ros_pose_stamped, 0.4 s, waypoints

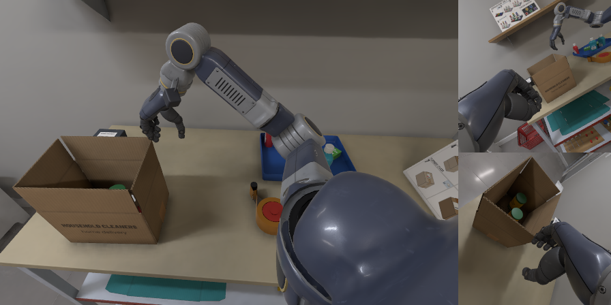R 519 -268 302, 2 -21 -98, 73 67 -13, 52, tips 15 13 124, 21 81 126, 4 81 126, -13 81 122, -28 83 109. L 397 342 353, 9 -50 -86, -51 72 -47, 0, tips 15 -41 123, 21 -51 125, 5 -50 125, -13 -51 122, -28 -53 109. Base. Head -45 41. Camera 93 -60 630, 53 -54 -65, -71 -70 0
right_pose: {position: {x: 0.5194, y: -0.2680, z: 0.3018}, orientation: {x: 0.393, y: 0.913, z: -0.094, w: 0.049}}
right_gripper: {position: 0.0523}
right_thumb: {thumb_x: 0.0151, thumb_y: 0.0133, thumb_z: 0.1242}
right_index: {index_x: 0.0207, index_y: 0.0806, index_z: 0.1255}
right_middle: {middle_x: 0.0043, middle_y: 0.0806, middle_z: 0.1255}
right_ring: {ring_x: -0.0128, ring_y: 0.0813, ring_z: 0.1216}
right_little: {little_x: -0.0275, little_y: 0.0832, little_z: 0.1091}
left_pose: {position: {x: 0.3969, y: 0.3416, z: 0.3533}, orientation: {x: 0.265, y: -0.928, z: 0.260, w: 0.027}}
left_gripper: {position: 0.0000}
left_thumb: {thumb_x: 0.0146, thumb_y: -0.0411, thumb_z: 0.1233}
left_index: {index_x: 0.0210, index_y: -0.0511, index_z: 0.1254}
left_middle: {middle_x: 0.0045, middle_y: -0.0495, middle_z: 0.1246}
left_ring: {ring_x: -0.0126, ring_y: -0.0509, ring_z: 0.1219}
left_little: {little_x: -0.0279, little_y: -0.0526, little_z: 0.1090}
base: {forward: 0.0000, left: 0.0000, turn_left: 0.000}
head: {pan: -0.791, tilt: 0.711}

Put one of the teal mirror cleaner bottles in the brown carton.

right_pose: {position: {x: 0.4802, y: -0.4008, z: 0.2680}, orientation: {x: 0.391, y: 0.912, z: -0.077, w: 0.092}}
right_gripper: {position: 0.0521}
right_thumb: {thumb_x: 0.0152, thumb_y: 0.0130, thumb_z: 0.1242}
right_index: {index_x: 0.0207, index_y: 0.0808, index_z: 0.1255}
right_middle: {middle_x: 0.0044, middle_y: 0.0806, middle_z: 0.1255}
right_ring: {ring_x: -0.0128, ring_y: 0.0815, ring_z: 0.1216}
right_little: {little_x: -0.0275, little_y: 0.0834, little_z: 0.1091}
left_pose: {position: {x: 0.3970, y: 0.3420, z: 0.3525}, orientation: {x: 0.265, y: -0.928, z: 0.260, w: 0.027}}
left_thumb: {thumb_x: 0.0148, thumb_y: -0.0435, thumb_z: 0.1230}
left_index: {index_x: 0.0212, index_y: -0.0482, index_z: 0.1243}
left_middle: {middle_x: 0.0046, middle_y: -0.0485, middle_z: 0.1243}
left_ring: {ring_x: -0.0126, ring_y: -0.0513, ring_z: 0.1219}
left_little: {little_x: -0.0279, little_y: -0.0530, little_z: 0.1090}
base: {forward: 0.0002, left: 0.0001, turn_left: 0.000}
head: {pan: -0.789, tilt: 0.711}
